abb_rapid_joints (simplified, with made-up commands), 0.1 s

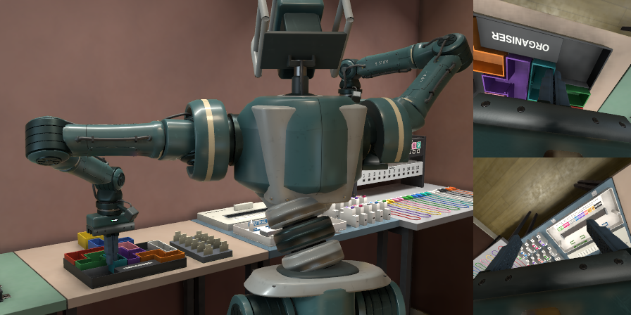R joints -19 132 30 112 -52 80 -143, 385 -288 317, 0 0 -100, 0 100 0, 110. L joints 68 100 -96 128 76 -66 53, 258 416 44, -1 0 -100, -38 92 0, 1. Torso joints 311. Base. Camera -1175 444 516, 96 -24 -15, -24 -97 0
T_ROB_R: MoveAbsJ [-19.1,132.0,30.0,111.9,-51.6,80.0,-143.4], v10, fine, tool0;
T_ROB_R: g_MoveTo 110.0;
T_ROB_L: MoveAbsJ [67.9,100.2,-96.0,127.9,75.5,-66.4,53.1], v10, fine, tool0;
T_ROB_L: g_MoveTo 1.0;
Set_torso [311.4];
Set_base [0.0,0.0,0.0];

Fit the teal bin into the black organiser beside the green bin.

T_ROB_L: MoveAbsJ [67.5,99.9,-96.4,127.5,75.0,-65.6,53.3], v40, fine, tool0;
T_ROB_L: g_MoveTo 0.0;
